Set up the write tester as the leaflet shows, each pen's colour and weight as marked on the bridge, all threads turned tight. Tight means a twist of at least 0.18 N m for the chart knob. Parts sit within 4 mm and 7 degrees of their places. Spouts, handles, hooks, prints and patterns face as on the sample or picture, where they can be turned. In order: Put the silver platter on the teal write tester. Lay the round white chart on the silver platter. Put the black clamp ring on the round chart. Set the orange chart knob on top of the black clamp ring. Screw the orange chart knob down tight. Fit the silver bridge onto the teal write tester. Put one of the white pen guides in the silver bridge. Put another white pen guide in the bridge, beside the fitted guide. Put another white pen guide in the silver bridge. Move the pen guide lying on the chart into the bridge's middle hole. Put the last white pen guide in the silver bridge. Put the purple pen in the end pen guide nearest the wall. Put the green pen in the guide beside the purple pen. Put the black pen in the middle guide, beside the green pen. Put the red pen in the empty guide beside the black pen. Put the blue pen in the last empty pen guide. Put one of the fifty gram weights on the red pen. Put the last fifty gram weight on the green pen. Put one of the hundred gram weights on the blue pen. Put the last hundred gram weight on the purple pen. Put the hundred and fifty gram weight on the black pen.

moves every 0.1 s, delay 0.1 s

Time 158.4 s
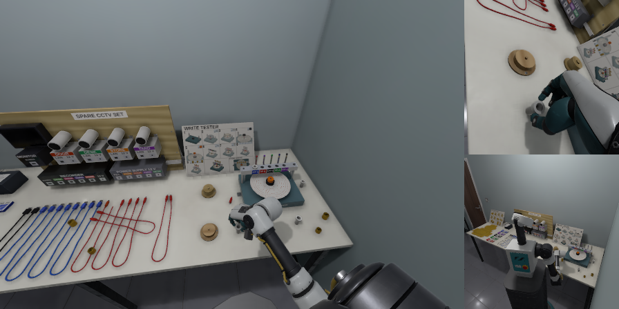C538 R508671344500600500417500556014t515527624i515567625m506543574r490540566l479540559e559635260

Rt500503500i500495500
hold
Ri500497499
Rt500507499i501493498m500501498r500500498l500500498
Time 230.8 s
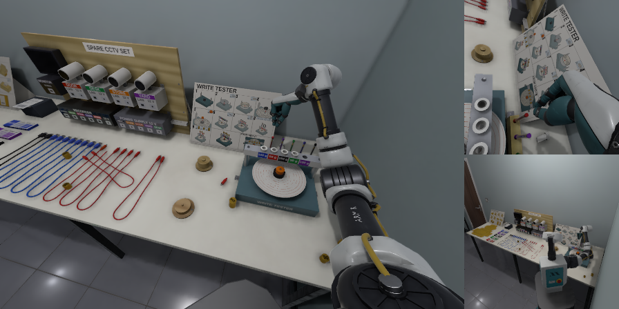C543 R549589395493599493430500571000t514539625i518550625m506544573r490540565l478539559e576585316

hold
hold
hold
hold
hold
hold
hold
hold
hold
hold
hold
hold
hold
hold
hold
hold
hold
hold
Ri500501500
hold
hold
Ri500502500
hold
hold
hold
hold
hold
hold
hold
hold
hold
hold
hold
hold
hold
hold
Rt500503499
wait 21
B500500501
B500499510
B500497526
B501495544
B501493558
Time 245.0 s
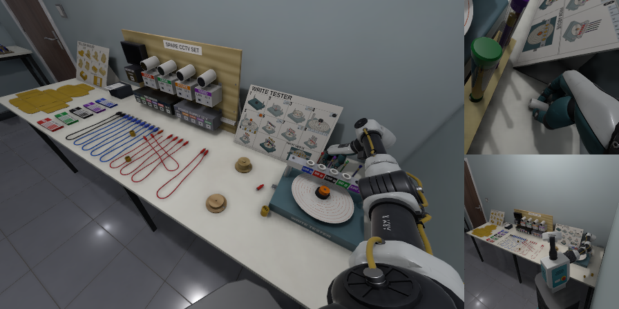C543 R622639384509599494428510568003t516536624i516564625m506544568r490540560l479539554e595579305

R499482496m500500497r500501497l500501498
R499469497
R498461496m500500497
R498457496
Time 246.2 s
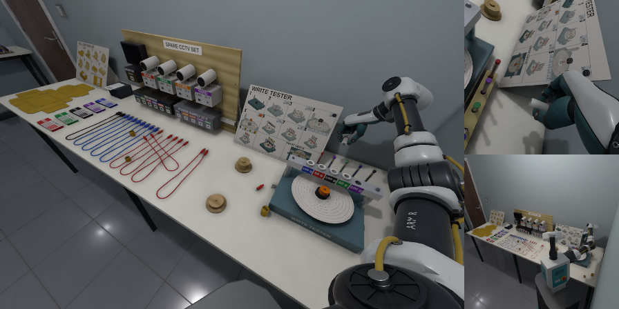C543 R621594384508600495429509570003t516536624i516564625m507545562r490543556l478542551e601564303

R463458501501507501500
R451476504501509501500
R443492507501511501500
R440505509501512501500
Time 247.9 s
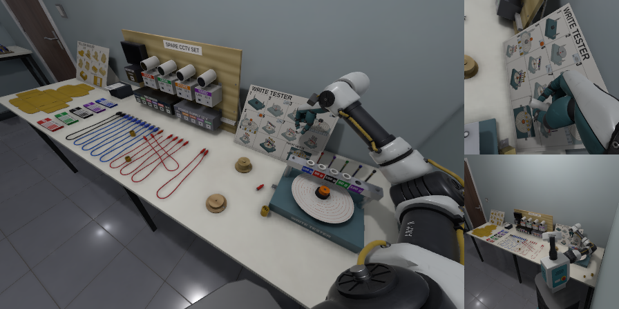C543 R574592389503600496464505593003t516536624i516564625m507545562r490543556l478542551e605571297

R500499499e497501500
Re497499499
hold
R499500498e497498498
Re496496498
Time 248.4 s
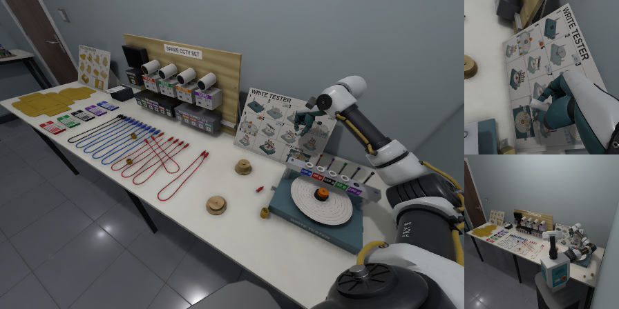C542 R574595390503600496464505593003t516536624i516564625m507545562r490543556l478542551e604573298

Re496492496
Re494491495
Re493492495
Re496496497
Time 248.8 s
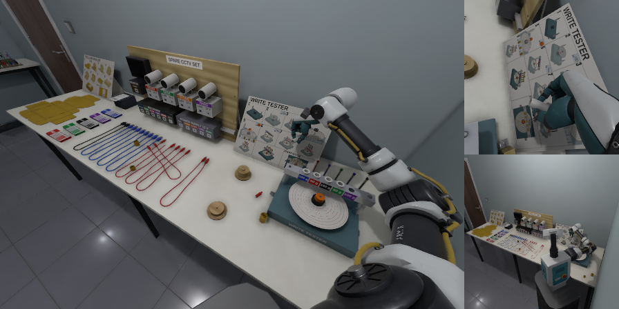C541 R572604393503600496463505593003t516536624i516564625m507545562r490543556l478542551e601579299

Re495496497
Re494492496
Re493491496
Re493492496
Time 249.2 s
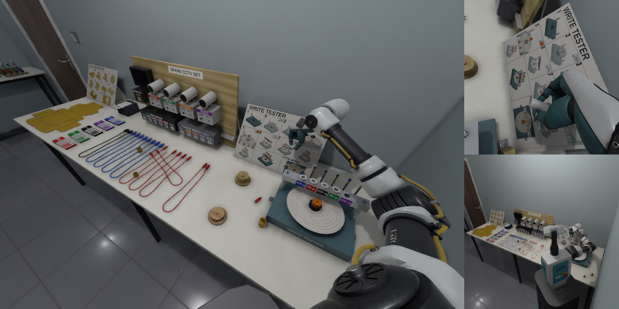C540 R571611395503600496463505593003t516536624i516564625m507545562r490543556l478542551e598584300

Re493491496
Re493491496
R499498499e492491497
Re492490497
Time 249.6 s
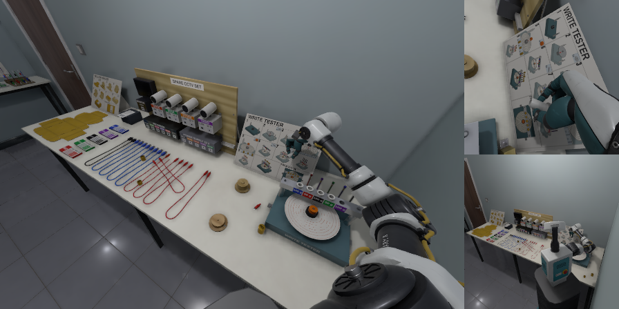C539 R570621397503600496463505593003t516536624i516564625m507545562r490543556l478542551e595590301

Re492490497
Re493491497
Re495493498
Re496495499
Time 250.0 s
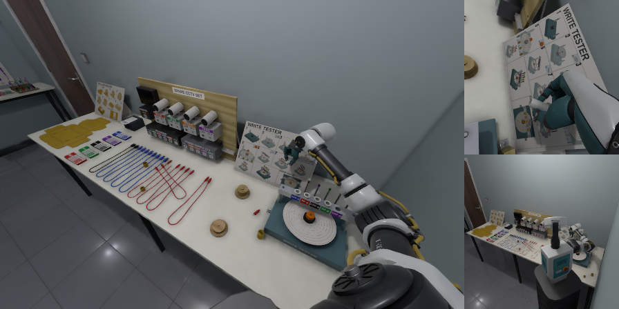C538 R569630399503600496463505593003t516536624i516564625m507545562r490543556l478542551e591595301

hold
hold
hold
hold
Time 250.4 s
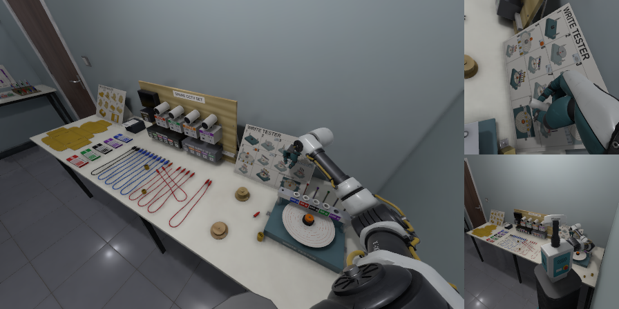C538 R569633399503600496463505593003t516536624i516564625m507545562r490543556l478542551e591597301

hold
R499496499
hold
hold
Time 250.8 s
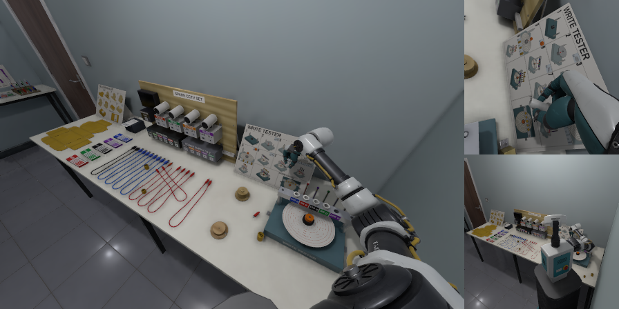C538 R569632399503600496463505593003t516536624i516564625m507545562r490543556l478542551e591597301

B502502495
B505507485
B510513473
B515519462
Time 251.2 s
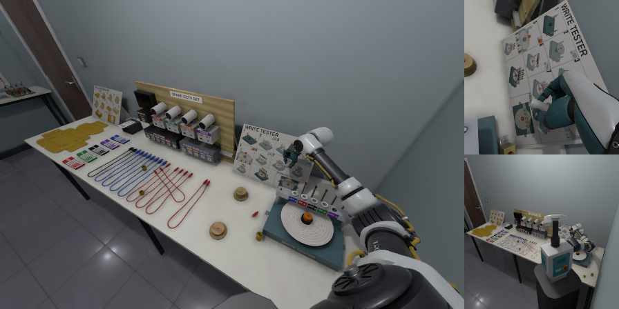C538 R568632399503600496463505593003t516536624i516564625m507545562r490543556l478542551e589597301

Rt502512496i501488497 B519523451
B523527442
B526531434
B529534427
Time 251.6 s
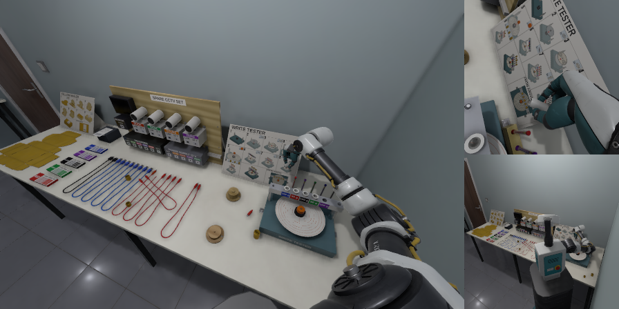C538 R568632399503600496463505593003t517536624i515564626m507545562r490543556l478542551e591597301

B531536420
B532536419
B533538416
B534538417
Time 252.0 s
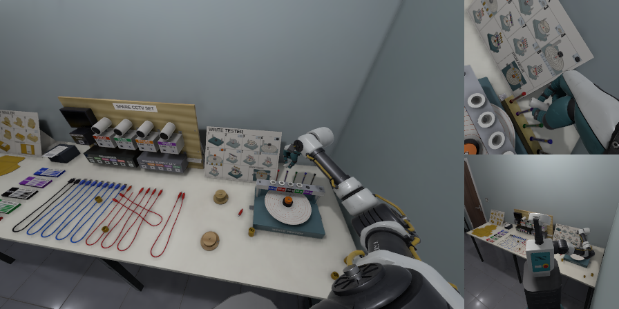C538 R569632399503600496463505593003t517536624i515564626m507545562r490543556l478542551e591597301

B533537419
B531535422
B528532428
Rt499512496i502488496 B525530435
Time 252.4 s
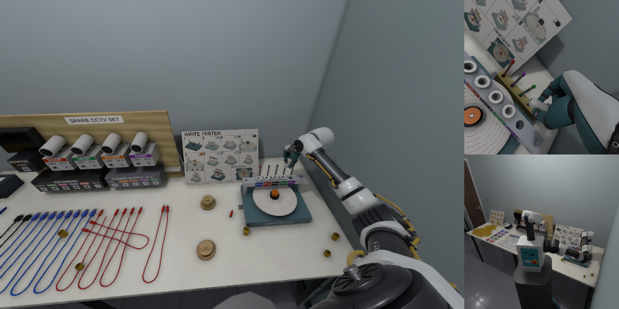C538 R569632399503600496463505593003t517536624i515564626m507545562r490543556l478542551e592597301

B522526444
R500498498500500499500 B518521454
B514516465
B508511477
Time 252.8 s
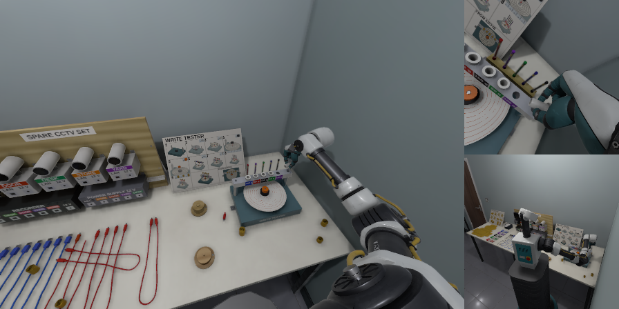C538 R570632399504600496463505593003t516536624i515564625m507545562r490543556l478542551e592597301

B504506488
hold
hold
hold
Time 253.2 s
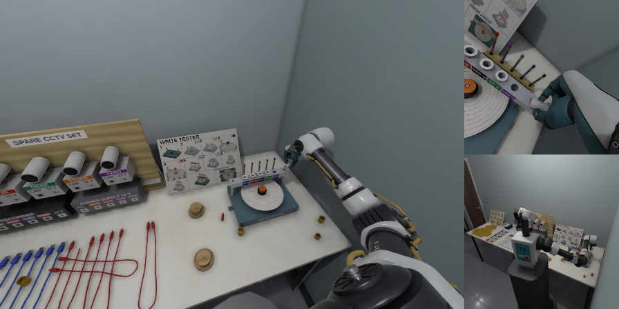C538 R569632399504600496463505593003t515536624i515564625m507545562r490543556l478542551e591597301

hold
hold
R494503490
R490509481
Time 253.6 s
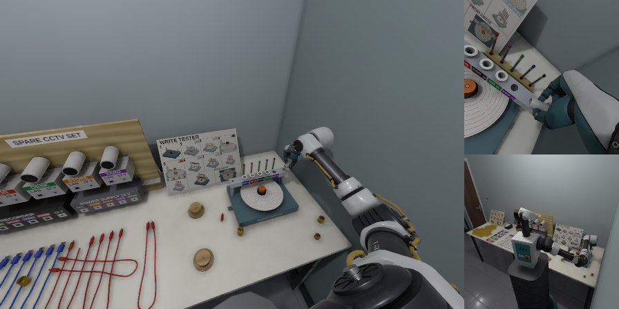C538 R568632398504600496464505593003t515536624i515564625m507545562r490543556l478542551e592597300

R484516468500501500500
R479520460
R475524453
R474525451
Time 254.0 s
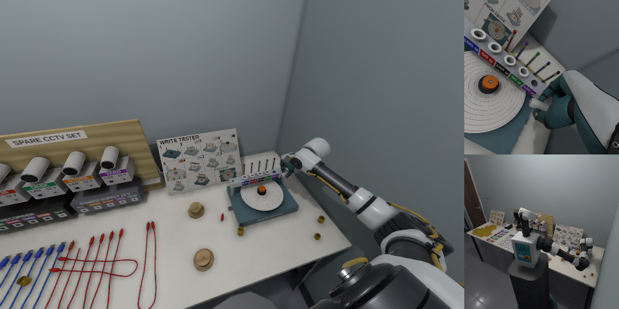C538 R561640385504600496464505593003t515536624i515564625m507545562r490543556l478542551e601593290

R474525452
R474525454500501500500
R474525454
R474525454
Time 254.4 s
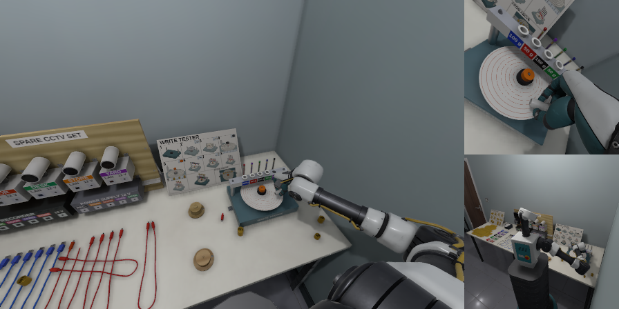C538 R552650367504600496465505594003t515536624i515564625m507545562r490543556l478542551e606594280

R475525454499501500500
R475526454
R475527454
R475528456
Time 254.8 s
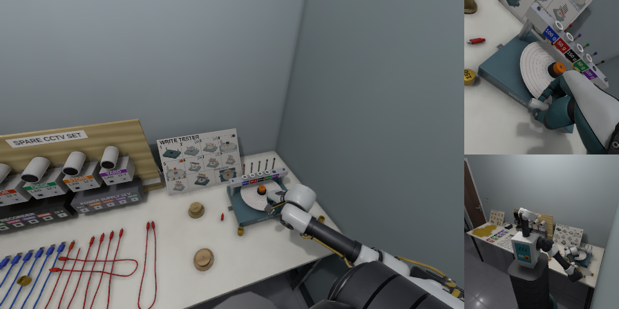C538 R542660349504600496466505594003t515536624i515564625m507545562r490543556l478542551e597612264

R479530463500501500500
R483531472
R490528483
R495521493
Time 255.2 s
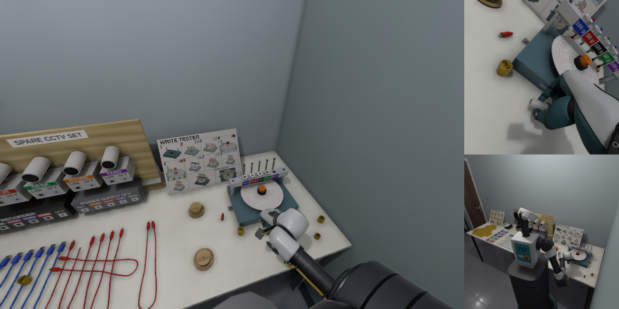C538 R536672338504600496467505594003t515536624i515564625m507545562r490543556l478542551e581625247

R499512498
R499504501
hold
hold
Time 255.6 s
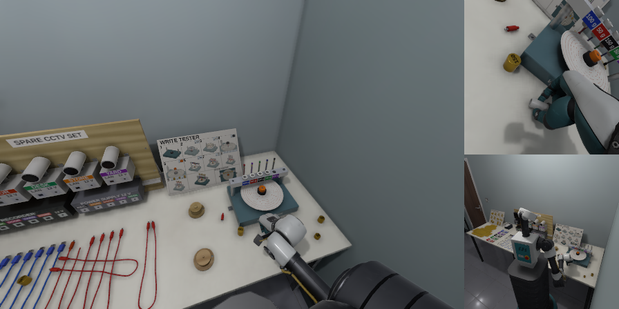C538 R536675338504600496467505594003t515536624i515564625m507545562r490543556l478542551e579626246

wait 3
R499499502
R499500503
hold
hold
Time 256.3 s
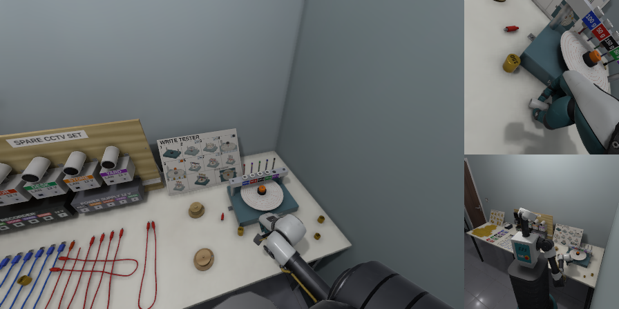C538 R536675338504600496467505594003t515536624i515564625m507545562r490543556l478542551e579627246

hold
R499503500
R499507500
R499508500
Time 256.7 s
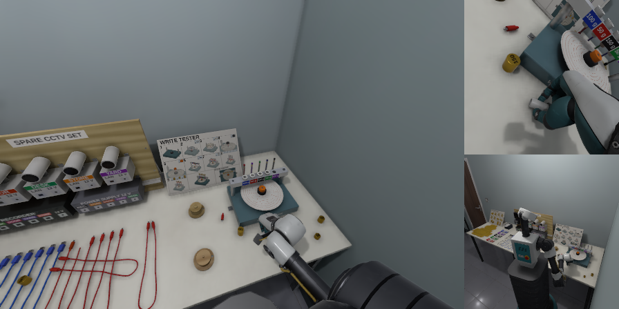C538 R536677338504600496467505594003t515536624i515564625m507545562r490543556l478542551e578627246

R499506501t500509497i501491497
Rt500503499i500497499
Rt500499500i500501500
Rt500497500i500503500
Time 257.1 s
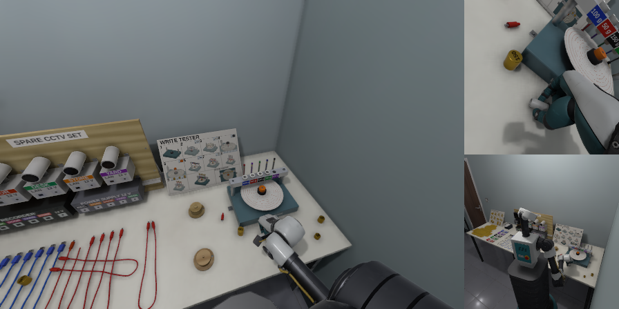C538 R536679339504600496467505594005t515535624i515565625m507545562r490543556l478542551e577627246

Rt500495500i500505500
Rt500489500i500507500m500499505r500498504l501498503
Rt500491500i500503500m500499506l500499503
Ri500499500m500500506r500498507l501498505
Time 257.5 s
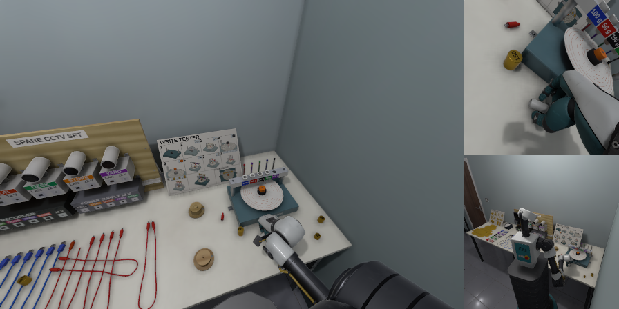C538 R536679339504600496467505594016t515526624i515571625m507544566r490541559l478541553e577627246

Ri500498500m500500506r500500504l500499503
Rm500500506r500500503
Rm500499504r500500502l500500502
Rm500500502r500500502
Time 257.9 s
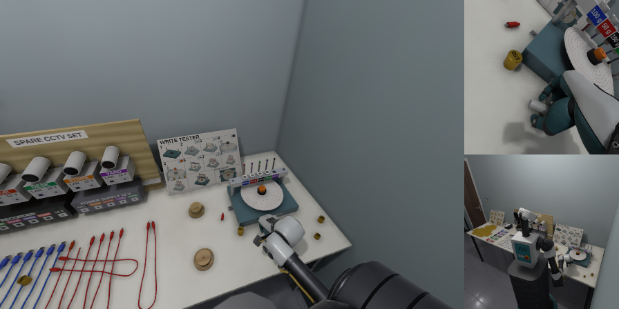C538 R536679339504600496467505594017t515524624i515570625m507543573r490541563l478540557e577627246

R499497500t500497501i500502500m500500501r500500502
R499489500r500500502l500500502
R499480500499500502500
R500479501498499508500r500499501
R501484501495498514500
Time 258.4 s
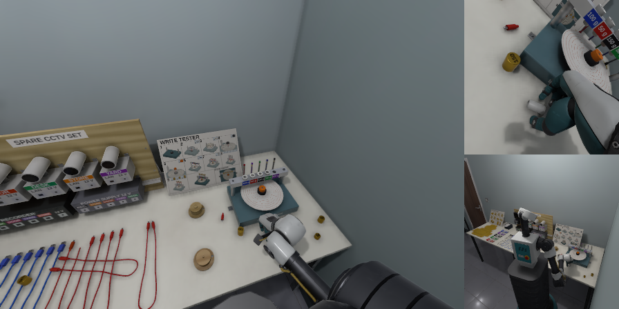C538 R536674339502600495467505594021t515521625i515572625m507543574r490541566l478540559e584624248

R503488501494498517500l501499500
R503488502493498519500
R503489502493498519500
R503491503493498519500
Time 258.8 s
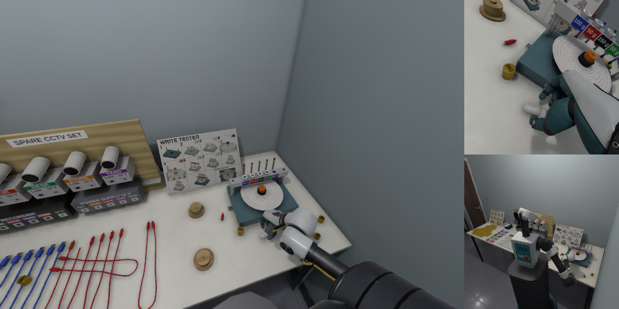C538 R537670339480597488463504593021t515521625i515572625m507543574r490540566l479539559e604605259

R505496504493498518500
R506501505494499518500
R507504506495499515500
R506504505496499513500
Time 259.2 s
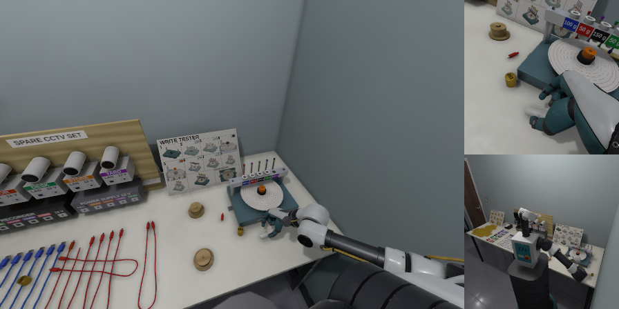C538 R538669340458588479460503592021t515521625i515572625m507543574r490540566l479539559e611590269

R505503504496499510500
R505503504496499510500
R504503504496499510500
R504503504496499511500
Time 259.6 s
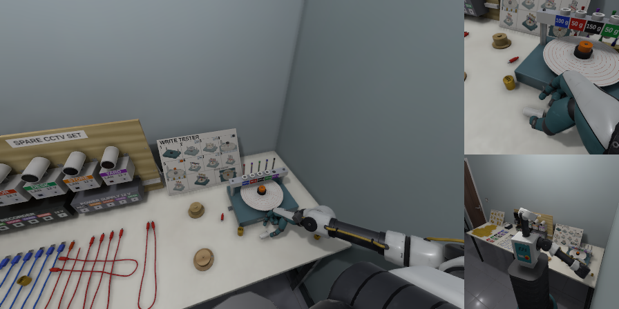C538 R541670341446580474459502591021t515521625i515572625m507543574r490540566l479539559e611587275

R502502503496499511500
R501501502497499509500
R499499501498499506500
hold
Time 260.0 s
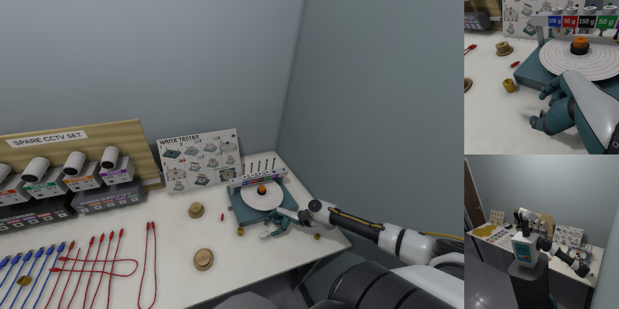C538 R542671342437572470458500591021t515521625i515572625m507543574r490540566l479539559e609591276

hold
hold
R500508497t500499500i500501500
R500516495
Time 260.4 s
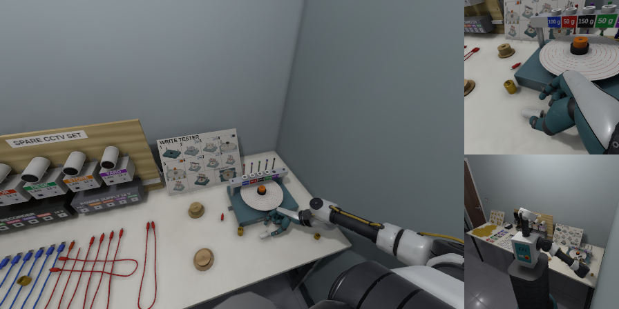C538 R542672342436571470457500590021t515521625i515572625m507543574r490540566l479539559e609592276

R500520496
R499516498
R499509499
R499503500
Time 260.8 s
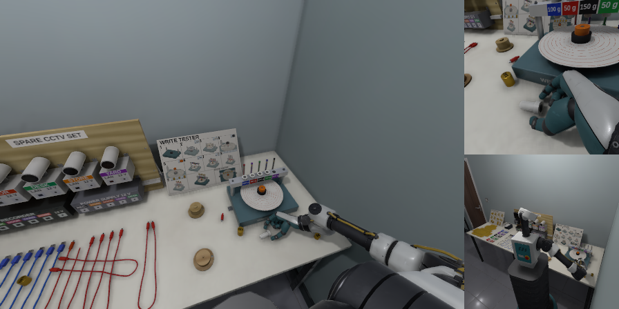C538 R542678341436571470457500590022t515521625i515573625m507543574r490540566l479539559e605599272

hold
R499499500t500507500i500495500
hold
Ri500495500
Rt500506500i500495500
